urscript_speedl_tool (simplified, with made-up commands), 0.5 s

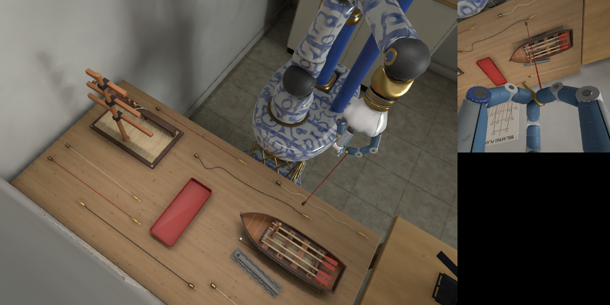R 307 661 362, -16 96 -25, 15 -22 -96, 7, tips 0 -12 131, 11 6 131, -9 4 132. Base. Camera 1152, 5 88 47, 100 -6 0

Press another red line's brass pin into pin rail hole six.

speedl(in_tool([0.030, -0.039, 0.163, 0.00, 0.00, 0.00]), a=5)
rq_move(255)
set_thumb([0.000, 0.000, 0.000])
set_index([0.000, 0.000, 0.000])
set_middle([0.000, 0.000, 0.000])
set_base([0.000, 0.000, 0.000])
